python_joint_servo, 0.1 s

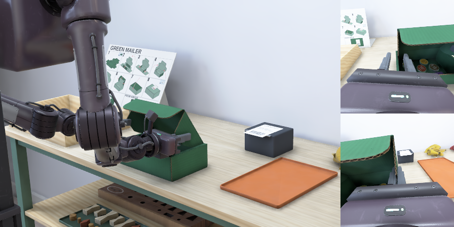R joints -14 20 -47 89 53 8 24, 462 -146 118, 100 -4 -8, -4 -100 -3, 2. L joints -18 21 -55 101 55 1 3, 408 74 142, 98 -4 -19, -7 -99 -15, 35. Torso joints 932. Base. Camera -669 -1228 631, 68 68 -27, 70 -71 -4
right.servo_j([-0.236, 0.356, -0.823, 1.550, 0.917, 0.146, 0.413])
right.gripper.move(0.002)
left.servo_j([-0.314, 0.358, -0.964, 1.759, 0.960, 0.018, 0.046])
left.gripper.move(0.035)
torso.move(0.932)
base.move(0.000, 0.000, 0.000)

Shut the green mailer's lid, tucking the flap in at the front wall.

right.servo_j([-0.236, 0.357, -0.821, 1.554, 0.912, 0.132, 0.413])
right.gripper.move(0.003)
left.servo_j([-0.313, 0.560, -0.956, 2.029, 0.867, -0.286, -0.201])
left.gripper.move(0.040)
